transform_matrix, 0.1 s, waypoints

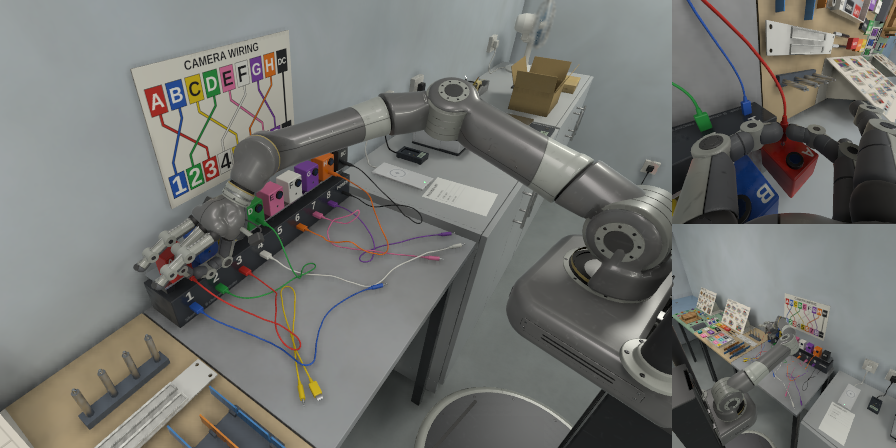R 619 557 996, -3 70 -71, -16 70 70, 3, tips 0 -14 159, 30 94 176, 0 12 161, -30 93 177. Base. Camera 1 725 1558, 59 -54 -60, -67 -75 1
matrix: -0.987 -0.157 -0.027 0.619 -0.131 0.702 0.701 0.557 -0.092 0.695 -0.713 0.996; gripper: 0.003; thumb: 0.000 -0.014 0.159; index: 0.030 0.094 0.176; middle: 0.000 0.012 0.161; ring: -0.030 0.093 0.177
base: 0.000 0.000 0.000

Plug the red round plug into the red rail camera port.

matrix: -0.987 -0.158 -0.023 0.627 -0.128 0.701 0.701 0.558 -0.094 0.695 -0.713 0.997; gripper: 0.000; thumb: 0.000 0.001 0.149; middle: 0.000 -0.011 0.146; ring: -0.030 0.094 0.177
